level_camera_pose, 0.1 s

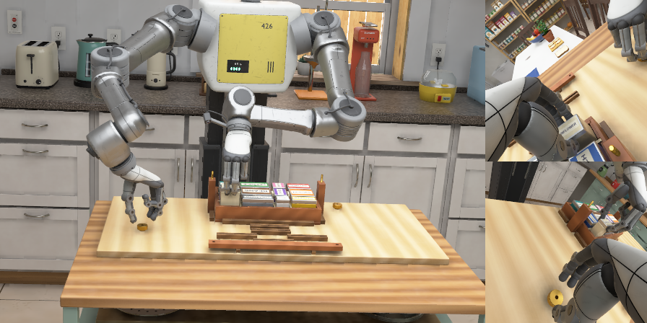R -215 657 1797, 0 100 0, 80 0 60, 36, tips 14 25 134, 26 77 135, 7 77 135, -11 43 71. L 0 609 1908, 0 100 -2, -3 2 100, 25, tips 15 -30 134, 26 -72 135, 6 -71 135, -11 -47 60. Base. Camera 715, 1 27 96, 100 -5 0
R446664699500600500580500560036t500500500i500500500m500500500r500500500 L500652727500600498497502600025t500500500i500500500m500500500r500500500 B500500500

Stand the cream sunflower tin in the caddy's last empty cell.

R446664699500600500580500559036t500501500m500499500r500500501 L500654727500600498497502600025t500501501i500499500m499499500
